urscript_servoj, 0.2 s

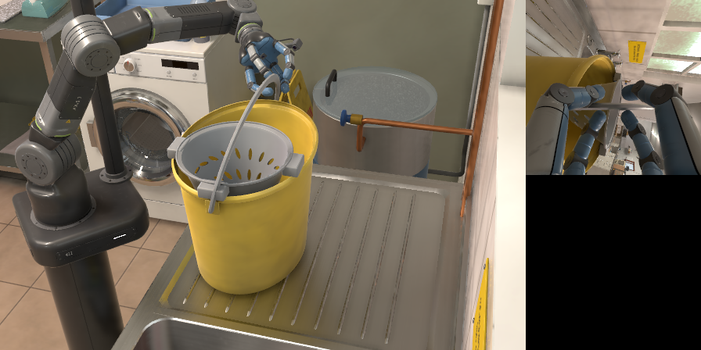R joints -41 26 55 84 86 -102 -36, 334 458 1214, 96 -14 -25, 9 -69 72, 34, tips 0 -25 147, 25 0 146, 0 25 147, -25 0 146. Camera 1458 -154 1860, -73 37 -57, 47 88 -4
servoj([-0.7116, 0.4451, 0.9615, 1.4710, 1.4967, -1.7736, -0.6215])
rq_move(197)
set_thumb([0.000, -0.025, 0.147])
set_index([0.025, 0.000, 0.146])
set_middle([0.000, 0.025, 0.147])
set_ring([-0.025, 0.000, 0.146])

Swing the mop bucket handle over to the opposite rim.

servoj([-0.8368, 0.5342, 0.8535, 1.4100, 1.3851, -1.8667, -0.7597])
set_thumb([0.000, -0.025, 0.146])
set_index([0.025, 0.000, 0.147])
set_ring([-0.025, 0.000, 0.147])
